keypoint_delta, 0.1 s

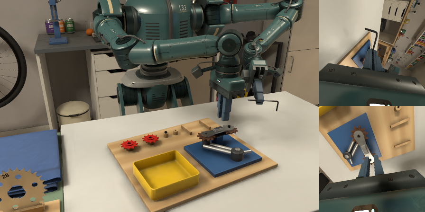R 181 360 737, 0 100 0, -31 0 95, 13. L 308 345 814, -8 49 -87, -4 -87 -49, 3. Base. Camera 1271, 0 41 91, 100 1 0

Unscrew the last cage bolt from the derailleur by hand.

R517506495492500498508500501 L500500500500504502500496498 B500500500
